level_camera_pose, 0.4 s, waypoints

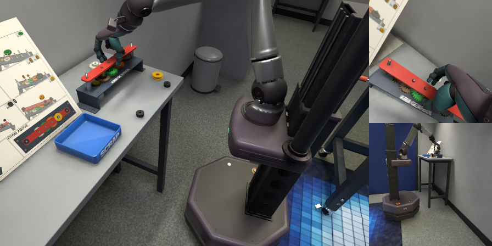R -206 430 744, 0 100 0, -92 0 39, 42, tips 15 18 125, 24 75 126, 6 76 125, -10 40 66, -22 39 59. Base. Camera 1357, 7 68 73, 99 -10 0
R448608436500600500408500539042t500500500i500500500m500500500r500500500l500500500 B500500500

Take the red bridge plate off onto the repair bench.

R448608436500600500408500539032t500506500i500494500m500495500r500500499
